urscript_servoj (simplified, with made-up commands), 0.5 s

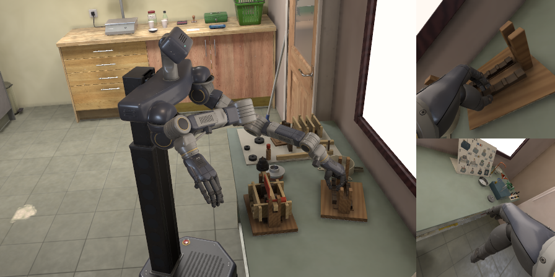R joints -11 106 65 121 -80 -96 -79, 322 -441 1118, 0 0 -100, 85 -53 0, 96, tips 15 -12 123, 21 106 124, 4 106 125, -13 107 122, -28 104 102. L joints 1 60 -47 40 17 -60 39, 712 75 844, 0 1 -100, -100 -9 0, 12, tips 15 -33 124, 24 -60 126, 6 -60 125, -11 -43 56, -22 -42 51. Torso joints 578. Base. Camera 708 -1459 1908, -30 83 -48, 95 31 -7
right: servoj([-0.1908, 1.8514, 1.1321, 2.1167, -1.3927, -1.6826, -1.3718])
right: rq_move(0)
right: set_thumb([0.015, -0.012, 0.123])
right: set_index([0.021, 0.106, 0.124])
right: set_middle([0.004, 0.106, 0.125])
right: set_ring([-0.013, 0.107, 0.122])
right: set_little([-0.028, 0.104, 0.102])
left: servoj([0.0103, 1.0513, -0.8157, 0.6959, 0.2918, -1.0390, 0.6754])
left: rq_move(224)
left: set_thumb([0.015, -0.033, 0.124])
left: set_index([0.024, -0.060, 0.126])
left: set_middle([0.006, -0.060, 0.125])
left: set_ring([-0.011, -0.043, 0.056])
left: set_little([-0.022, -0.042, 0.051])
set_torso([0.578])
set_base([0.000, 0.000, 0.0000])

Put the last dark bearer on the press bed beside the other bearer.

right: servoj([-0.1895, 1.8519, 1.1329, 2.1159, -1.3930, -1.6831, -1.3723])
left: servoj([-0.0218, 1.0692, -0.8073, 0.6056, 0.2748, -0.9821, 0.7223])
left: rq_move(255)
left: set_thumb([0.019, -0.053, 0.117])
left: set_index([0.022, -0.047, 0.121])
left: set_middle([0.006, -0.051, 0.121])
left: set_ring([-0.011, -0.043, 0.055])
left: set_little([-0.021, -0.041, 0.052])
set_base([0.000, 0.000, 0.0004])
